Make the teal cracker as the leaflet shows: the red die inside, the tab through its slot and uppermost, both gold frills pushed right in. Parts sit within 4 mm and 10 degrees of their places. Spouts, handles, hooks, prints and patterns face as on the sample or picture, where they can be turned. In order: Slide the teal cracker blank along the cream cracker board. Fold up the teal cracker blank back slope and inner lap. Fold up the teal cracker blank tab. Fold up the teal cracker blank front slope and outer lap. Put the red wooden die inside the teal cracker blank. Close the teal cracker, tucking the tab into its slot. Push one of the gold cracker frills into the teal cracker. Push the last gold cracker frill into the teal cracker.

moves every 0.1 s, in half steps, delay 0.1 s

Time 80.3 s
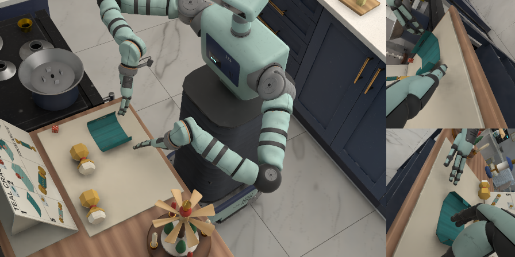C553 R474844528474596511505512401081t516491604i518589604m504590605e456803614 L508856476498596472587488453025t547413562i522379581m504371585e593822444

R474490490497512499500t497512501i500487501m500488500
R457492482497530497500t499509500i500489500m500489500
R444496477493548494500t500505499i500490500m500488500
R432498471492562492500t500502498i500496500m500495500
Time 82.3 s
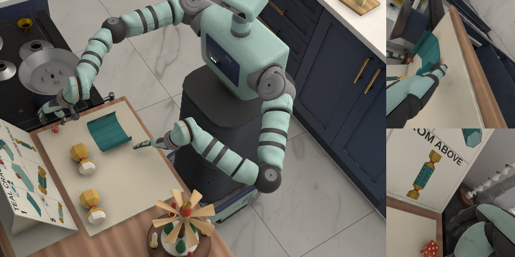C553 R417850503500600500400500504046t513510605i518568605m504569605e464804575 L508856476498596472587488453025t547413562i522379581m504371585e593822444

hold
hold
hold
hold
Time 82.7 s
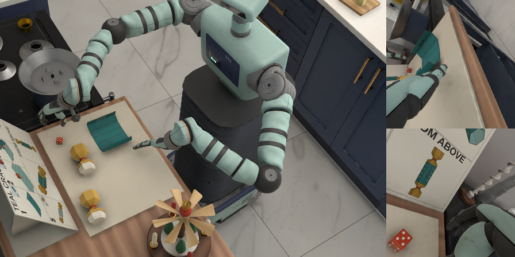C553 R418850503500600500400500504046t513510605i518568605m504569605e464804575 L508856476498596472587488453025t547413562i522379581m504371585e593822444

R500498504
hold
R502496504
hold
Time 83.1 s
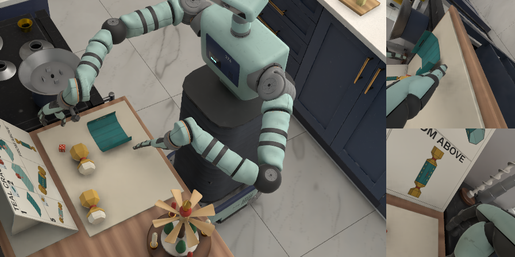C553 R417850504500600500400500504046t513510605i518568605m504569605e464804575 L508856476498596472587488453025t547413562i522379581m504371585e593822444

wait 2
R508496492
R514496478
R522496460
R529496446500498500500
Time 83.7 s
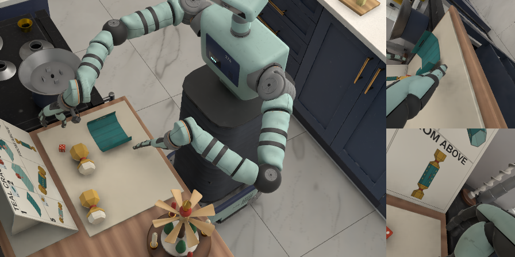C553 R419850500500600500400500504046t513510605i518568605m504569605e467804569 L508856476498596472587488453025t547413562i522379581m504371585e593822444

R532498440
R531496442500498500500
R524496456
R517496475499498503500
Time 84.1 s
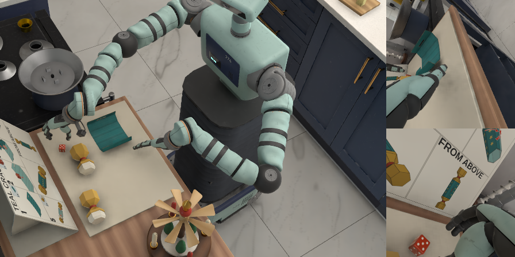C553 R425850486501600501400501503046t513510605i518568605m504569605e480803554 L508856476498596472587488453025t547413562i522379581m504371585e593822444

R509496491
hold
hold
hold
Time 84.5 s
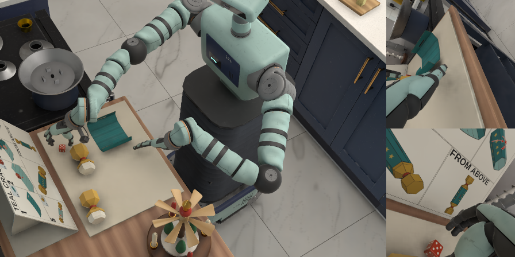C553 R427850483500600500400500502046t513510605i518568605m504569605e483803552 L508856476498596472587488453025t547413562i522379581m504371585e593822444

hold
hold
R503500507496500500500t500505500i500495500m500495500
R504506509491500500500
R502514510487500499500i500495500m500495500
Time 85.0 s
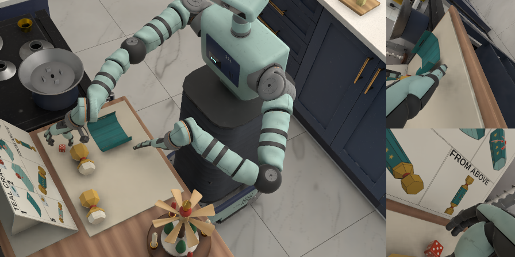C553 R427851483500600498400500502042t513512605i518566605m504567606e479804555 L508856476498596472587488453025t547413562i522379581m504371585e593822444

R502518510480500500500t500504500i500495500m500495500
R504520509478498501500t500504500i500495500m500495500
R503518507480498500500t500504500i500495500m500495500
R503514507484500498500t500505500i500495500m500494500
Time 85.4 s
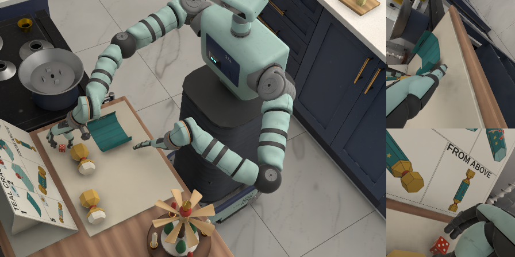C553 R427855484499599484400500501031t513517605i518560605m504561605e471808564 L508856476498596472587488453025t547413562i522379581m504371585e593822444

R502508505488500499500t500505500i500495500m500494500
Rt500505500i500495500m500494500
R502496504t500505500i500495500m500494500
R502484504t500505500i500495500m500494500e502488495
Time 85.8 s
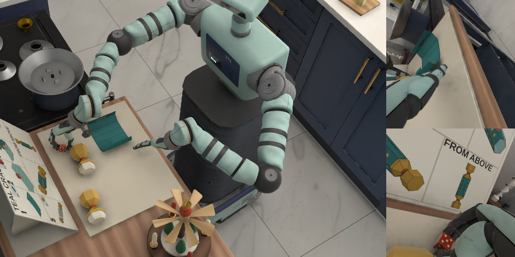C553 R427857484500597478400500501020t513522605i518555605m504554606e469810567 L508856476498596472587488453025t547413562i522379581m504371585e593822444

R504470505t500500499i500495500m500494500e499482498
R516462511500490500500t500504499i500498499m500499499e488484516
R527464517500476500500t500509497i500497498m500498498e475488537
R533474520500454500500t501514497i499495498e468494556
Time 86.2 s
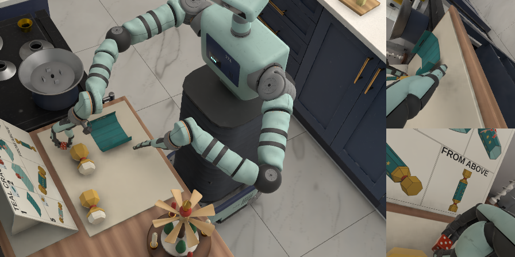C553 R429852485501597478400500496017t513522605i518552605m504551606e466806572 L508856476498596472587488453025t547413562i522379581m504371585e593822444

R538486522500434500500m500497498
R538492522499426498500t501511497m500496498
R540494522499424498500i500493498
R540492522500424500500
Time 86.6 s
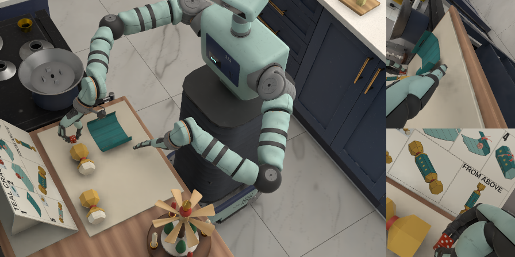C553 R438849490511597481414500449015t513524604i517553605m503552605e460807587 L508856476498596472587488453025t547413562i522379581m504371585e593822444

R539492520500424500500
R539494520501424497500
R539494520501424497500
R541494519499424498500
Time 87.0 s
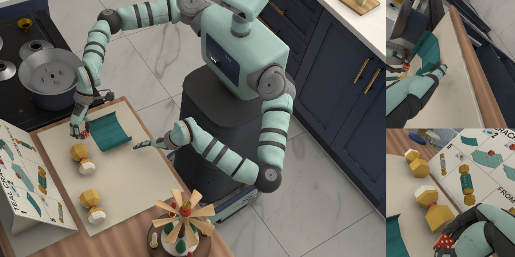C553 R447848494520598491456501410015t513524604i518553605m503552605e458810593 L508856476498596472587488453025t547413562i522379581m504371585e593822444

R541494519499424498500
R543494518499424498500
R543494518499424498500
R540494515500428500500
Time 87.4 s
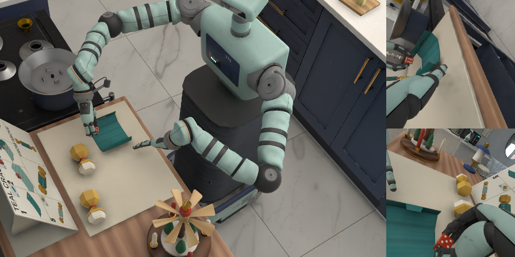C553 R456848499522598503512500401015t513524604i518553605m503552605e460813590 L508856476498596472587488453025t547413562i522379581m504371585e593822444

R537496514500436500500
R533502516501456497500
R529508516502474499500
R520516511500488500500
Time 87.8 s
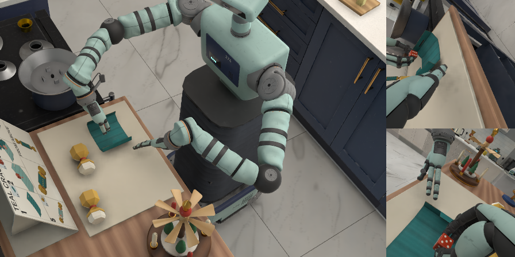C553 R463848502519597511551500414015t513524604i518553605m503552605e461815585 L508856476498596472587488453025t547413562i522379581m504371585e593822444

R507522506
R501514502
hold
hold
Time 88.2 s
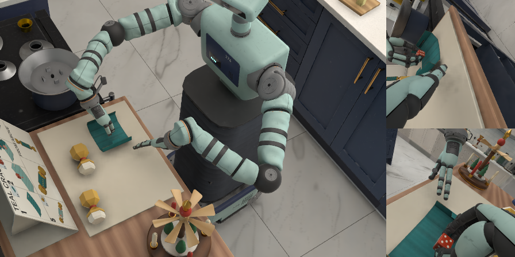C553 R464852503519597512553500415015t513524604i518553605m503552605e462817585 L508856476498596472587488453025t547413562i522379581m504371585e593822444

hold
R503502501500496500500
R502510499500494500500
R502514499500494500500
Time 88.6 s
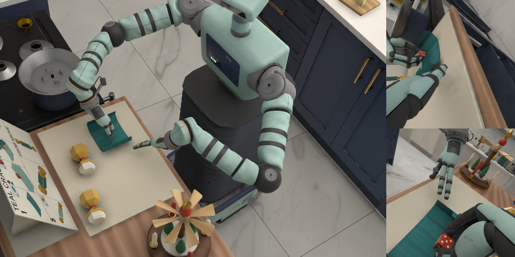C553 R464853502519597512555500417015t513524604i518553605m503552605e462817584 L508856476498596472587488453025t547413562i522379581m504371585e593822444

R502516499500494500500
R502514499
R501510502
R502506504
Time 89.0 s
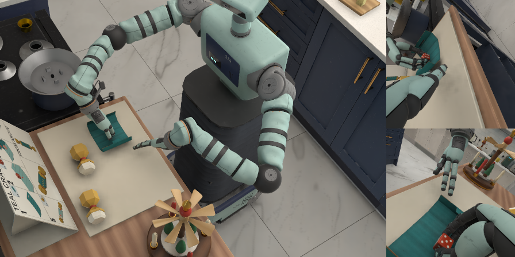C553 R464857502519597513557500418015t513524604i518553605m503552605e463819583 L508856476498596472587488453025t547413562i522379581m504371585e593822444

hold
hold
Rt500508498i500495498m500497499
Rt500503500i500498500m500499500
Rt500499500i500501500m500501500
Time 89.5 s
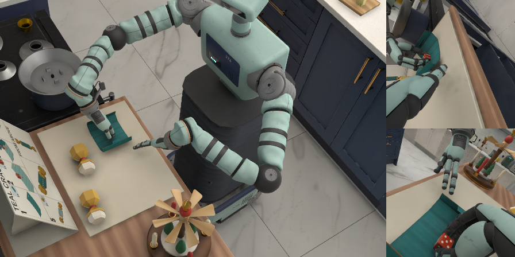C553 R464857502519597513557500418016t513524604i518552605m503552605e463819583 L508856476498596472587488453025t547413562i522379581m504371585e593822444

Rt500499500i500502500m500502500
Rt500498500i500502500m500502500
Rt500498500i500503500m500503500
Rt500495500i500506500m500507500
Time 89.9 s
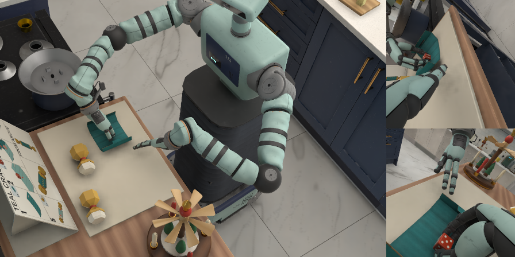C553 R464857502518597513557500418020t513521605i518555605m503554605e463819583 L508856476498596472587488453025t547413562i522379581m504371585e593822444

Rt500493500i500509500m500509500
Rt500495500
Rt500497500
hold
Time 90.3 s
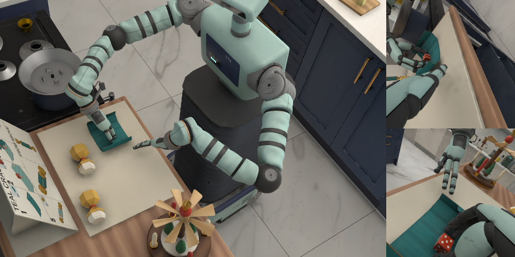C553 R464857502518597513557500418035t513516605i518564605m503563605e463819583 L508856476498596472587488453025t547413562i522379581m504371585e593822444

hold
R501494502
R501482502
R503468501
R503446503
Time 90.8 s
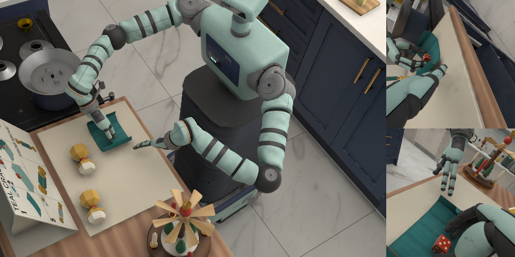C553 R464854502518597513557500418035t513516605i518564605m503563605e463818583 L508856476498596472587488453025t547413562i522379581m504371585e593822444

R500430511499502503500
R495434539498510510500
R492450571496520517500
R488472597494528527500
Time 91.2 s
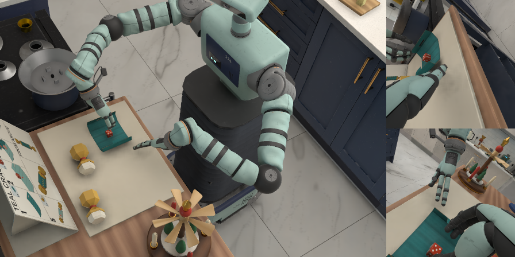C553 R463841509512599510550503414035t513516605i518564605m503563605e458811594 L508857476498596472587488453025t547413562i522379581m504371585e593822444

R487490609492534532500
R489496610495536533500
R492498606499538533500
R492500595501536532500
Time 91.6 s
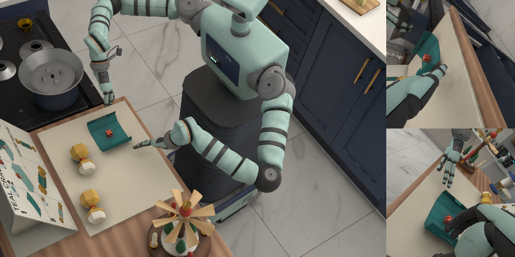C553 R459840533488599506523509403035t513516605i518564605m503563605e457806624 L508856477498596472587488453025t547413562i522379581m504371585e593822444

R491502585504530529500
R493510564504520518500
R495520544501510508500
R497532523502504504500
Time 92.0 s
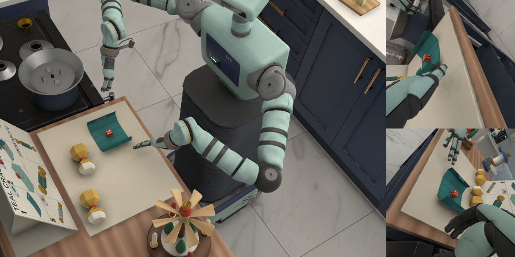C553 R457843547474596510506512401035t513516605i518564605m503563605e461802639 L508856476498596472587488453025t547413562i522379581m504371585e593823444

R500538509
R503534501
R503526501
R503514501
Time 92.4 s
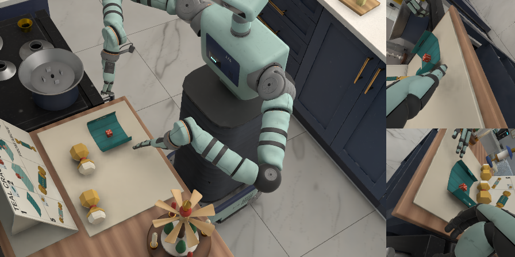C553 R457851549474596511505513401035t513516605i518564605m503563605e462806640 L508856476498596472587488453025t547413562i522379581m504371585e593822444

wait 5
R502496499
hold
hold
hold
Rt513505500i500509500m500504501
Rt535523494i501526497m500522502
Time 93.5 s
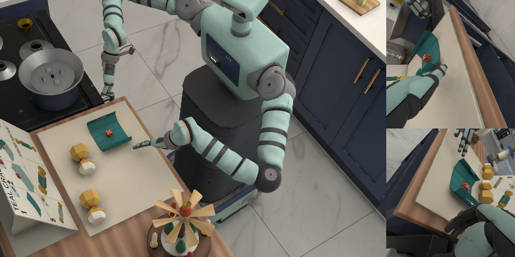C553 R457851548474596511505513401035t513516605i518564605m503563605e462806640 L508856476498596472587488453025t547413562i522379581m504371585e593822444

Rt544541481i503547485m500541497
Rt533554467i504544480m500554485
Rt506554462m501542482
Rt490538472m501526483
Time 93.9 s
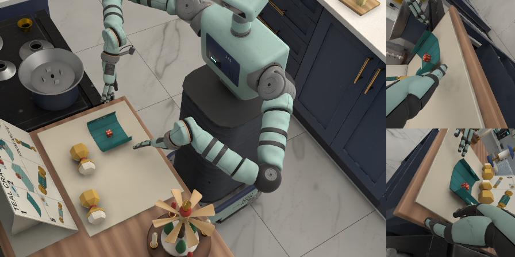C553 R457851548474596511505513401040t561558583i521610592m503610601e462806640 L508856476498596472587488453025t547413562i522379581m504371585e593822444

Ri501505494m500512489
Rt491506497i501505495m500506494
R503498501t495502500 L503496503
R502502499 L517496510
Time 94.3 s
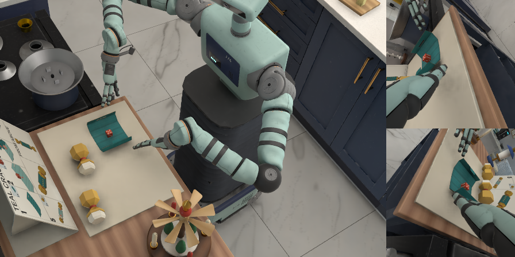C553 R457851548474596511505513401025t548586563i523620583m504628586e462806640 L508856476498596472587488453025t547413562i522379581m504371585e593822444

R502506499 L527498521
R504510500 L518498540
R505514498t500501499 L501500561
R503520497 L473502573
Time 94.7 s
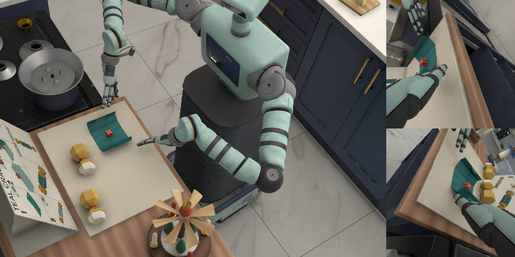C553 R457854548474596511505513401026t547587563i523621582m504629586e462808639 L512856483498596471587488453025t547413562i522379581m504371585e591823445

R503526497498500501500 L452502574
R507524490 L444504562e419522534
R511518486 L445506544
R515512485 L456506519
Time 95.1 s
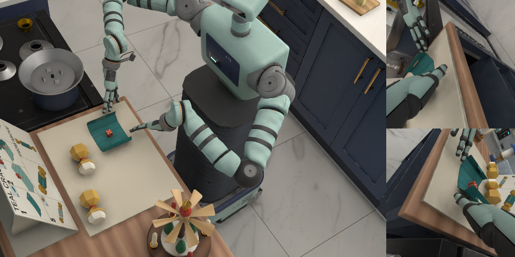C553 R458859546474596510505512401025t547587562i523621582m504629586e461812637 L501858498499596471587487453025t547413562i522379581m504371585e573827451

R515506485 L470506500
R512502484 L485508496
R511500484 L497508497
R511498486 L504506498
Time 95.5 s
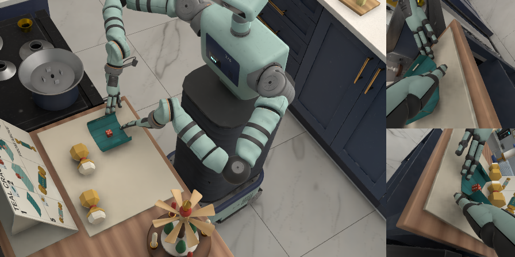C553 R460862543474596510505512401025t547587562i523621582m504629586e461815633 L494860499498596472587487453025t547413562i522379581m504371585e570828453

R512498488 L506506499
R509498491 L505506498
R508496492i499498502 L505508498
R506488493 Li500501501
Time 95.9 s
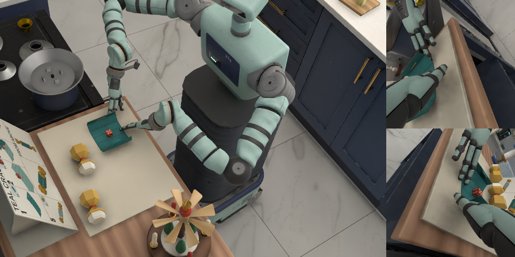C553 R462862540474596510505512401025t547587562i523621582m503629586e460816631 L495862498498596472587488453026t547413562i522379580m503370584e572830453

R506478493i500500499 Lm501503503
R508472488 L504502498m501503504
R512472484 Li501502502m502504504
R514476478i500501499 Li501502503
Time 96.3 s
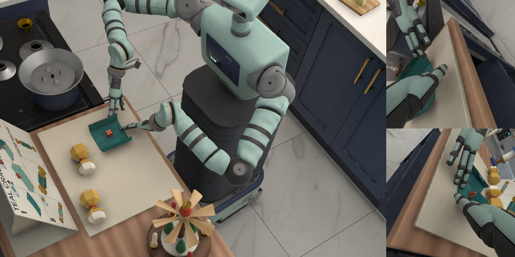C553 R463857538474596510505512401024t547587562i522619583m504629586e459814628 L495862498497596472587489453026t547413562i522378580m503369583e572830453

R517482475 Lm502504505
R516490478 Li501503503
R514496483i501501499 Li501502502
R508498492i501501499 Li501502502m503505505
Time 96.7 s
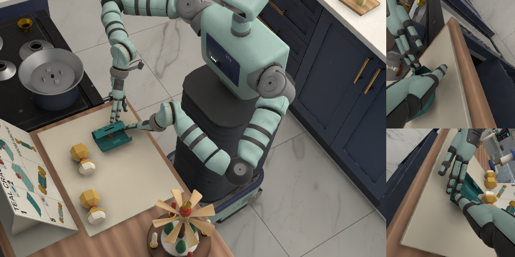C553 R467855533474596510505512401024t547587562i522620582m504629586e458814622 L495862498497596472587489453026t547413562i522379581m503370584e572830453

R502498499 Li501503503m503504505
R497498508 Lm503505505
R493498514i501500500 Lm503505506
R491502519 Lm503506506
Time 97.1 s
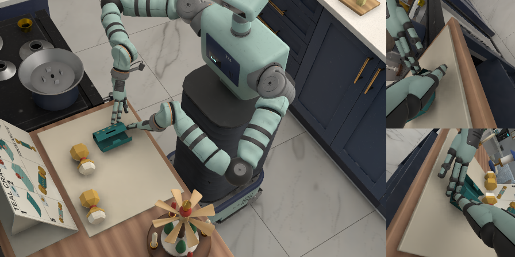C553 R466855534474596510505512401025t547587562i522621580m504629586e458813624 L495862498496596472588490453025t547413562i522379581m503370584e573830453

R488508523 L502502499
R489514520 L501496502
R493514518i501499501 L499490503i501503503
R509508525i500499501 L498484501m502505505
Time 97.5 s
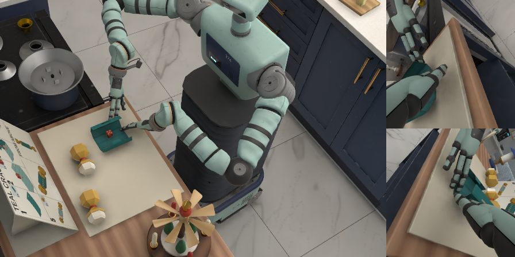C553 R464858538474596510505512401025t547587562i523621581m504629586e459814629 L495862498497596472588489453024t547413562i523381582m504372586e571829453

R529500531 L503480501i500499499
R554494522 L515484504m500501501
R567494503 L527490506i499497498m499497497
R551496467 L541494499m498496496
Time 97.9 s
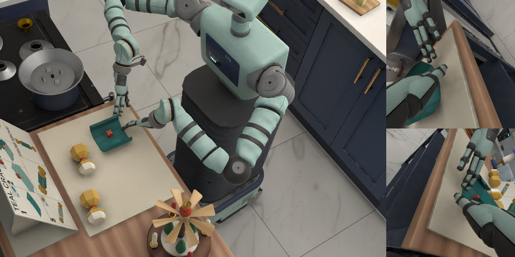C553 R471858543473596510505512401024t547587562i523620581m504629586e460814631 L496859499498596472587488453022t547413562i523381582m506376590e572827452

R523498438 L553496487m498496496
R501502443 L557498460i500500499
R491502465 L551500436i500501500
R494500485 L527498427e564496481
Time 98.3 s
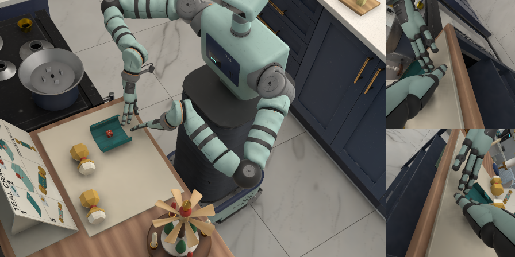C553 R475859532474596511505512401024t547587562i523620581m504629586e458817619 L507859493498596472587488453025t547413562i523380582m504371586e585825446

L498498431
L470502448i500499500
L455504467
L466508491
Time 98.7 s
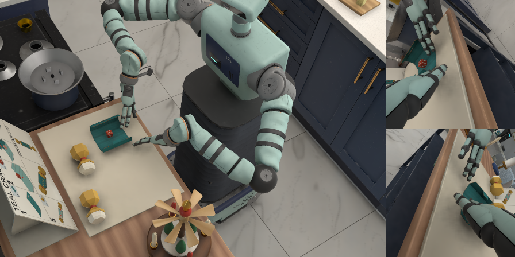C553 R474859531473596510505512401024t547587562i523620581m504629586e458818618 L505859479498596472587488453025t547413562i523379581m503371586e588825446

L483510510
L494504511i500499499
hold
hold
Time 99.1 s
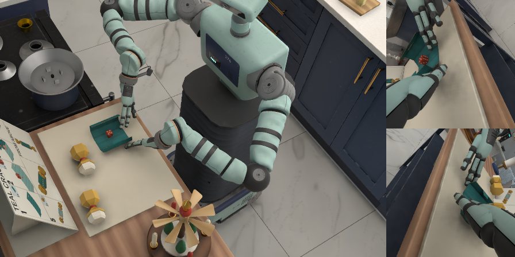C553 R474859531474596510505512401024t547587562i523620581m504629586e458818618 L501861480498596472587488453025t547413562i523379581m503371586e585827447

L503498501
hold
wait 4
R502500499 L503498501
R502502499500498500500 L503498503
